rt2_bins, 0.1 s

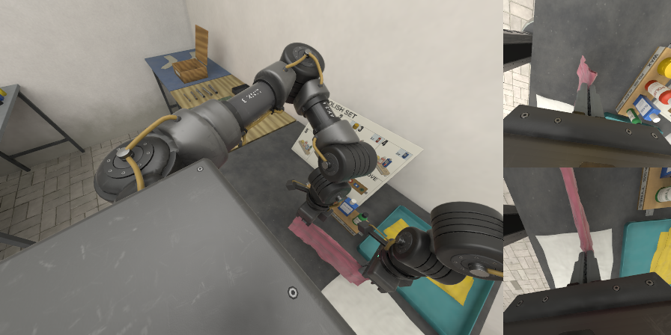R 387 -77 167, 0 0 -100, 100 7 0, 3. L 375 120 166, 0 -2 -100, 100 6 0, 2. Base. Camera 94 64 709, 39 49 -78, 79 -62 0

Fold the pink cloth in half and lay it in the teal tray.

0 128 127 128 128 128 128 253 128 128 128 128 128 128 249 139 128 118
